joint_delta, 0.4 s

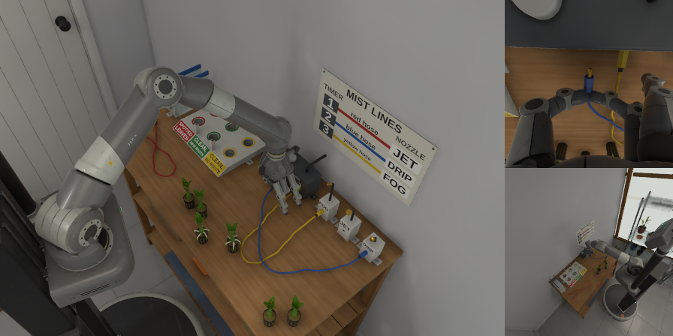R joints -39 62 -40 85 31 59 45, 671 141 52, 0 0 -100, 23 -97 0, 0, tips 0 -14 158, 30 99 175, 0 9 160, -30 99 175. Torso joints 876. Camera 239 -674 1258, 25 59 -77, 92 -39 0

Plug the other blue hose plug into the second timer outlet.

R514532507464510497514500t500508495i500500500m500487493r500500500
